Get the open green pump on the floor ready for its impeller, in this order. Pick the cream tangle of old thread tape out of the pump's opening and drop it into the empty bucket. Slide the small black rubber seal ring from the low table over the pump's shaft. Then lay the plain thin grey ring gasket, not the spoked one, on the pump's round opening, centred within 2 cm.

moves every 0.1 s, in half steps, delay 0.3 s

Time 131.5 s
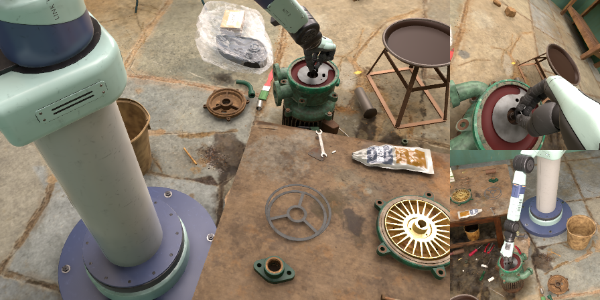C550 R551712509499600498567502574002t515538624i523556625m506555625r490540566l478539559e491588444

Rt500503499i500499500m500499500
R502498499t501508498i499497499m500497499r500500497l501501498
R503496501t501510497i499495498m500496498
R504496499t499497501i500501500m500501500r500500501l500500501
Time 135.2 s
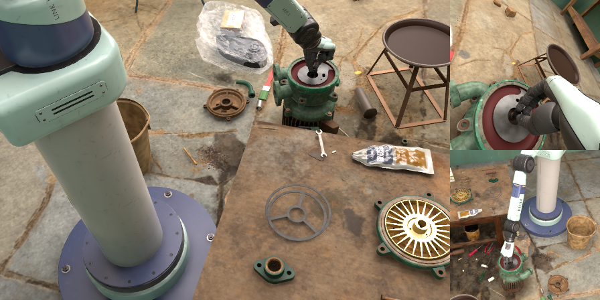C550 R550712509499600498567502574002t515538625i524555625m507555625r490540566l478539560e491587444

R504498499i500499500m499500500
R505498497
R503500498
R502502499
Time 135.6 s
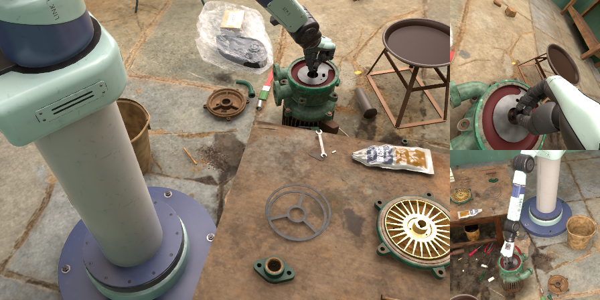C550 R551712509499600498567502574003t515538625i524557626m507556625r490540566l478539560e491587444

R498506501498500501500
R497506499
R494508499
R493512497499500503500
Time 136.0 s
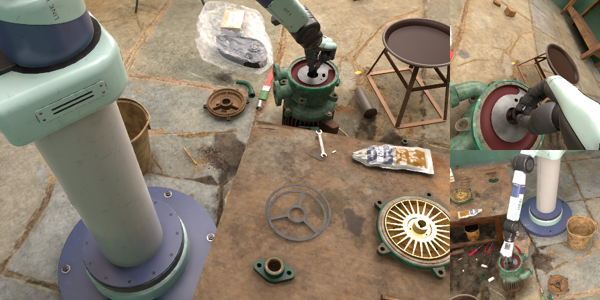C550 R551712509499600498567502574002t515538625i524556626m506555625r490540566l478539560e492587444

R492514496i500499499
R491516494
R490520492
R488520494i499500500
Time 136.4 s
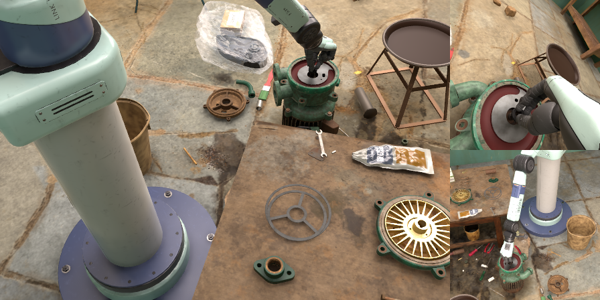C550 R551712509499600498567503574002t515538625i524555626m506555625r490540566l478539560e491588444

hold
Rt501500499
R490520492
Rm501501501
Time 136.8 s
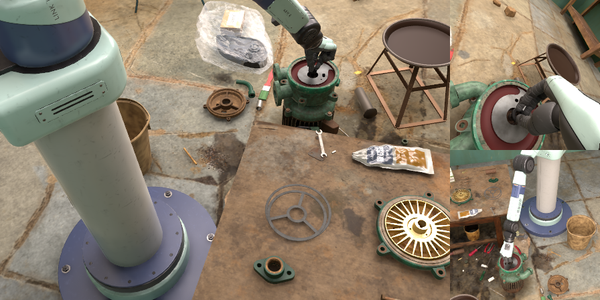C550 R551713509499600498568502574002t515538625i524555625m506555625r490540566l478539560e491588444

hold
Rt502501500i500499501m501502501
R490520490499504506500
R490522490500510507500
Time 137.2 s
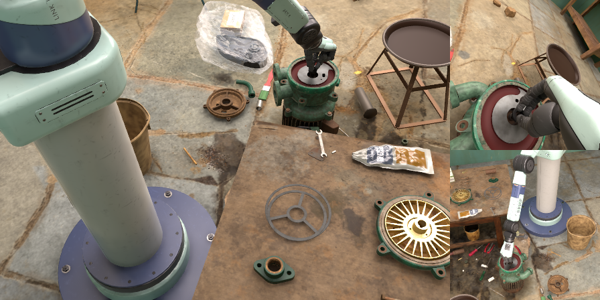C550 R551713509499600499567502574002t514537624i523556625m506555625r490540566l478539560e491588444

R489526488500512510500i501500500m500502501
R488528486500514510500t501501501
R487530485500512510500
R484534484500512507500m499503501
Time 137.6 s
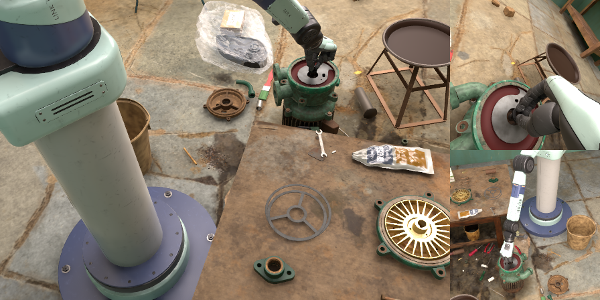C550 R551712509497600500569502572002t515538624i523555626m507555625r490540566l478539560e491588444

R483536483499510506500t499500500i500502500m499503502
R481538484498510504500
hold
hold
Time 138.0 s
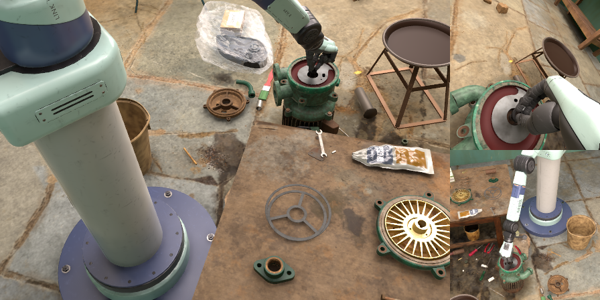C550 R552713509494600502575503566001t516539625i524554625m507555624r490540566l478539560e490589444

R483536483495500503500i500502501m500504503
hold
Rt498499500
Rm501504504
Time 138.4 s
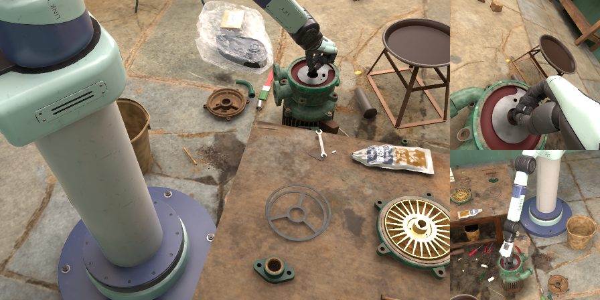C550 R551713509494600503578503563001t516539625i524555625m506555624r490540566l478539560e489588446

R484536484i499502502
R486530487t497499500
R488524489
R490520492i500504501m501507504
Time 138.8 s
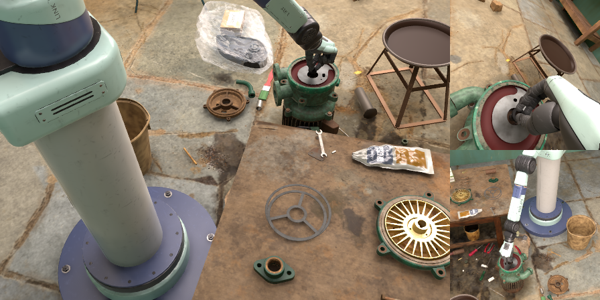C550 R551713509494600503578503563001t516539624i524555625m506555624r490540566l478539560e489588446

R494514495t500499500
R496510498t501500500
R499506498m501508503
R499502498t501500500
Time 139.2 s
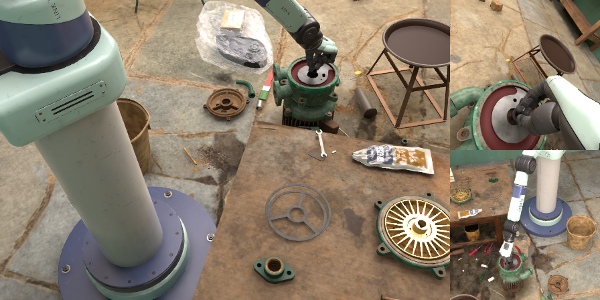C550 R551712509494600503578503563001t514538624i523554626m506553625r490540566l478539560e489588447

R500498500i501503500
R498496501t501500500m500507503
R498492501i501501500m500505502
R500490500501500497500i500498500
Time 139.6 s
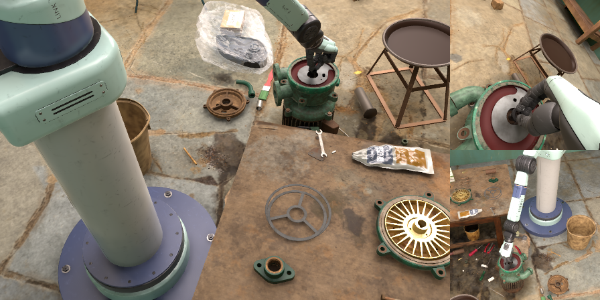C550 R552712509493600501577505563001t514538624i523556626m507555626r490540566l478539560e489587447

R503488498500498493500m500498499
R503486498499496488500m500495497
R503484498501496487500m500495497
R502486496501496487500m500497498
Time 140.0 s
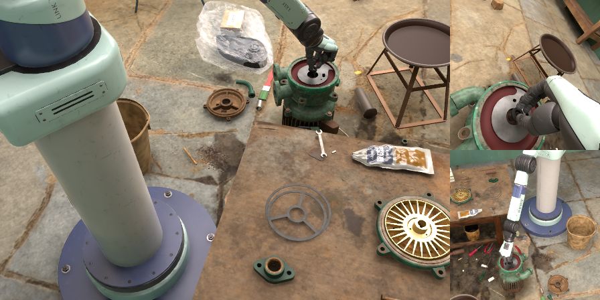C550 R551711509493600501577505563006t515539624i524558626m507562628r490540566l478539560e490585448

R503488498500498490500
R502494499
hold
hold
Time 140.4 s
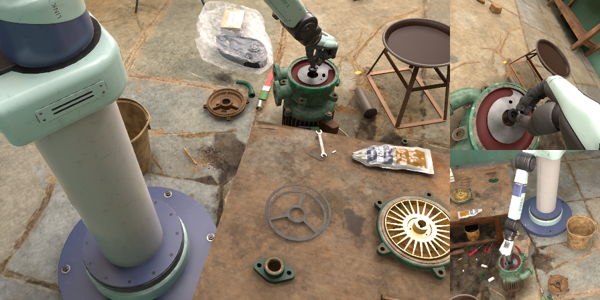C550 R552709509500600502576499565002t515539624i524556626m507556625r490540566l478539560e491581449

R503500498500502500500
R507500493502506499500
R513502486503516501500
R518502480503524501500
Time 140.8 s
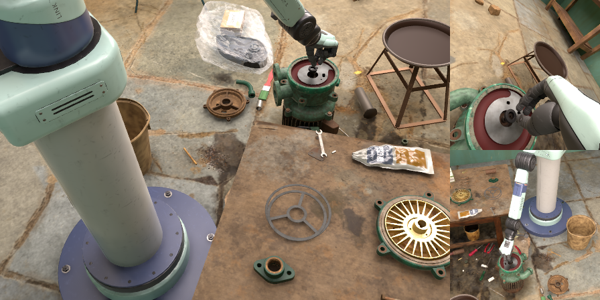C550 R553708509502600501576497565002t515538624i524556626m507556625r490540566l478539560e491580450

R522504475503530501500
R525502473504534499500
R526504470504536499500
R527502472504536499500
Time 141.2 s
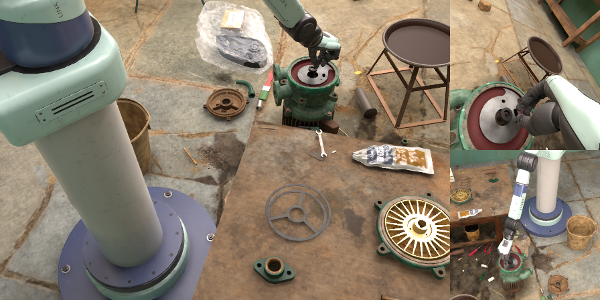C550 R555708506502600503582497557002t515538624i524556626m507556625r490540566l478539560e489580452

R528502471504536499500
R528500473504536499500
R527500472504534499500
R525500476504534499500e451552507
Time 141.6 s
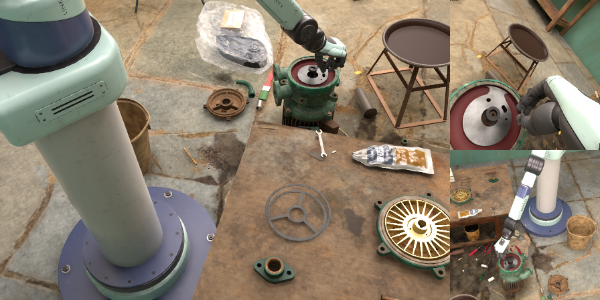C550 R560709501503600505592495538002t515538624i524556626m507556625r490540566l478539560e481583458

R523502474504534499500e478536496
R522504475503532501500e501518487
R522502475503532501500e517506483
R523502474504532499500e524502479
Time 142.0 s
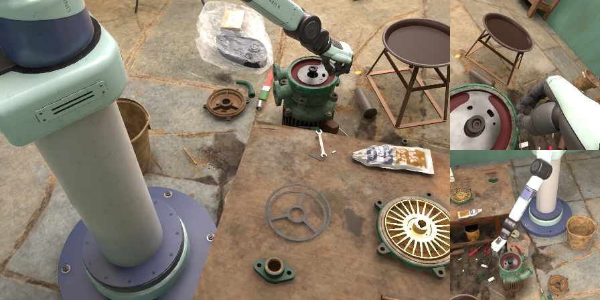C550 R565709496504600508598495517002t515538624i524556626m507556625r490540566l478539560e471592462

R521502478504526499500e522500480
R514500485504518499500e517500483
R509500492502510499500e510500490
R503500498500506500500e505500497
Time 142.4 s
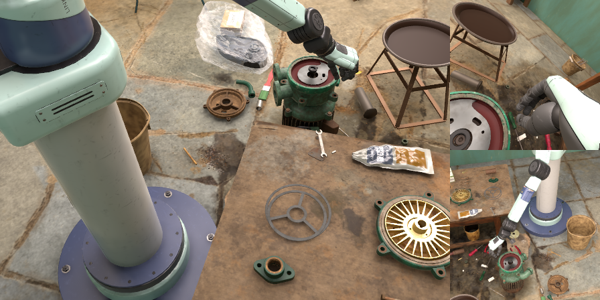C550 R569709492505599509600495498002t515538624i524556626m507556625r490540566l478539560e473594459

hold
hold
hold
R497500502500496500500
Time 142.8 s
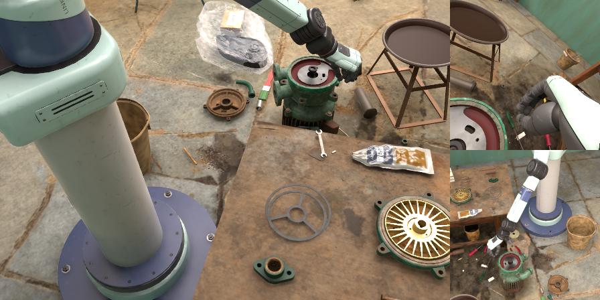C550 R570709491506599509599495491002t515538624i524556626m507556625r490540566l478539560e475594457

R491500508500492500500
R483498517497484499500
R474498523497478499500
R467498530496472501500
R465498534496468501500
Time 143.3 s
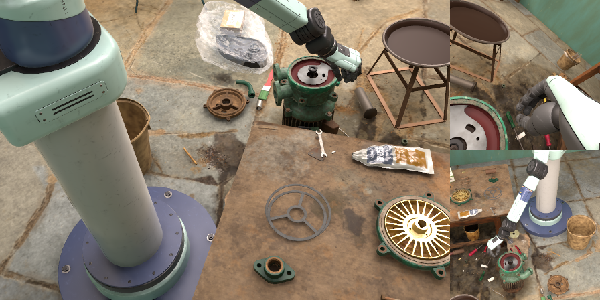C550 R570709491506599509600495493002t515538624i524556626m507556625r490540566l478539560e475594457

R463500535496466501500
R462500536497466499500
R462498536497466499500
R462498536494466499500
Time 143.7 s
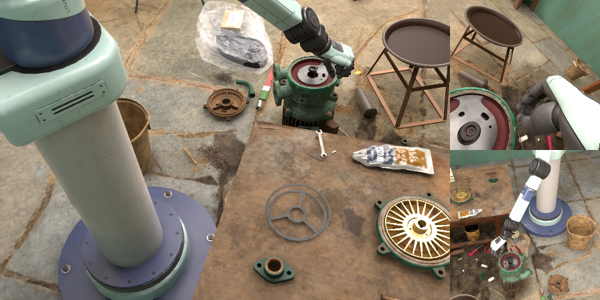C550 R564709496505600508599495509002t515538624i524556626m507556625r490540566l478539560e473591461

R462498536494466499500
R462498536496466501500
R461500535496466501500
R463498535496466501500
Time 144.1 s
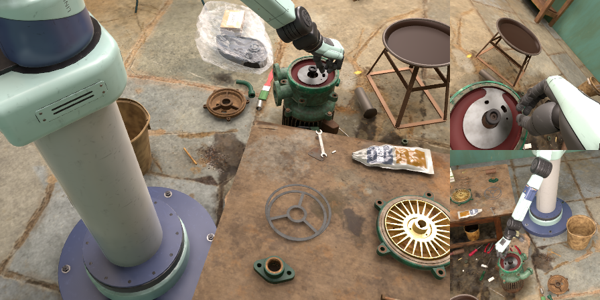C550 R558709502504600506595495530002t515538624i524556626m507556625r490540566l478539560e473587464

R463498535497466499500
R464500532497466499500
R469506529497472499500
R474514523498480501500
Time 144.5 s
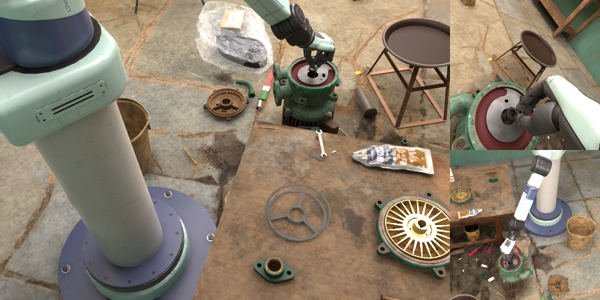C550 R551709508503600504587496549002t515538624i524556626m507556625r490540566l478539560e474583465

R483524514498488501500
R491528508
R498528504
R500524500
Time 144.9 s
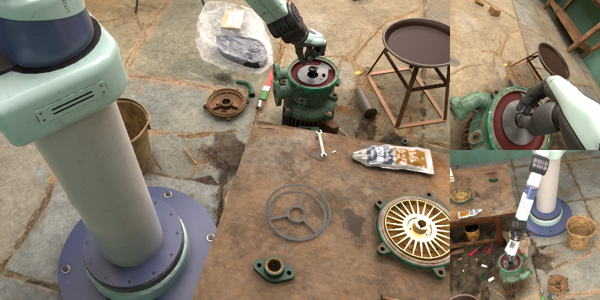C550 R545710513503600502577496564002t515538624i524556626m507556625r490540566l478539560e477582463

R503514498
hold
R503500498
R502500496
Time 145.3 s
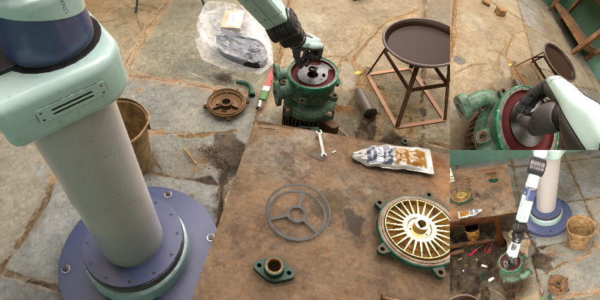C550 R544714515503600502575497566002t515538624i524556626m507556625r490540566l478539560e478587459

hold
R502500496
hold
R502500499
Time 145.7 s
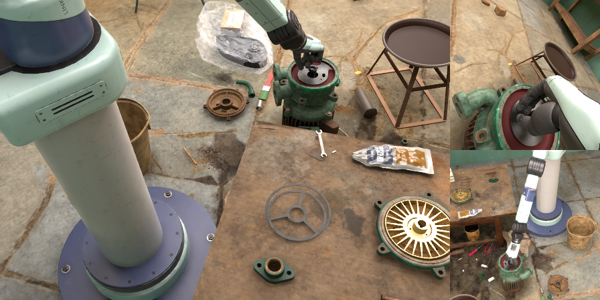C550 R544715514502600502575497566002t515538624i524556626m507556625r490540566l478539560e479588458

hold
Rm499499500
hold
R498500501
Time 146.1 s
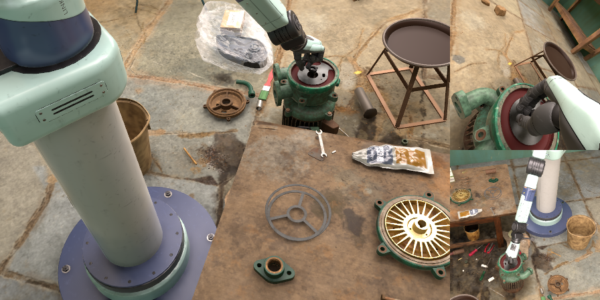C550 R545715513502600502575497566002t515538624i524556626m507556625r490540566l478539560e479588458

R498500504
R496498505
R496490505
R498480501
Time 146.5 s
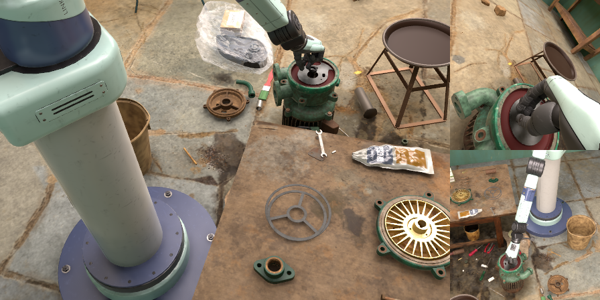C550 R545715514502600502575497566002t515538624i524556626m506555625r490540566l478539560e479588458

R507468495
R515464490
R530470480
R539482473
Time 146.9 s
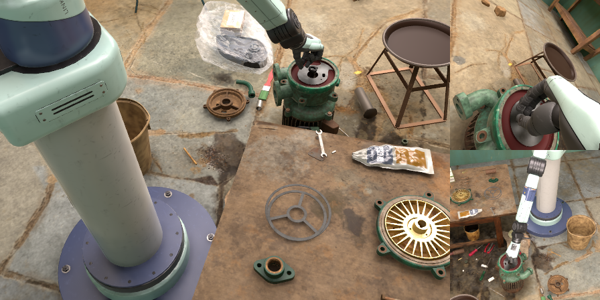C550 R544714514503600502575497566002t515538624i524556626m506555625r490540566l478539560e478586460

R538490471
R531494478
R518496487
hold
